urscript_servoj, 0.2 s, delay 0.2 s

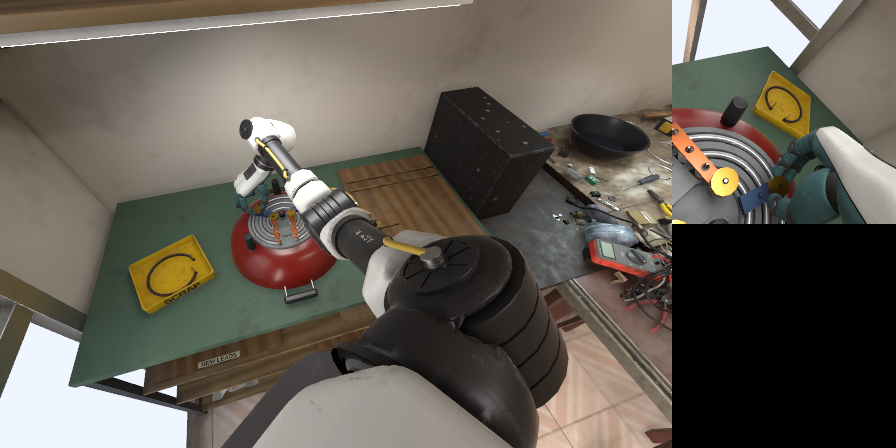R joints 45 23 54 53 -93 -76, 564 -344 130, 0 0 -100, 39 92 0, 17, tips 15 30 124, 24 62 125, 6 63 125, -10 40 64, -21 39 58. Torso joints 455. Base. Head -51 51. Camera 41 -64 732, 40 -49 -78, -78 -63 0
servoj([0.7922, 0.4045, 0.9339, 0.9190, -1.6258, -1.3334])
rq_move(209)
set_thumb([0.015, 0.030, 0.124])
set_index([0.024, 0.062, 0.125])
set_middle([0.006, 0.063, 0.125])
set_ring([-0.010, 0.040, 0.064])
set_little([-0.021, 0.039, 0.058])
set_torso([0.455])
set_base([0.000, 0.000, 0.0000])
set_head([-0.8902, 0.8883])

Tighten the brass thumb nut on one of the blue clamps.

servoj([0.5439, 0.4166, 1.3262, 0.7949, -1.4017, -0.7183])
rq_move(251)
set_thumb([0.017, 0.044, 0.120])
set_index([0.023, 0.055, 0.124])
set_middle([0.006, 0.056, 0.123])
set_ring([-0.010, 0.040, 0.060])
set_little([-0.021, 0.040, 0.055])
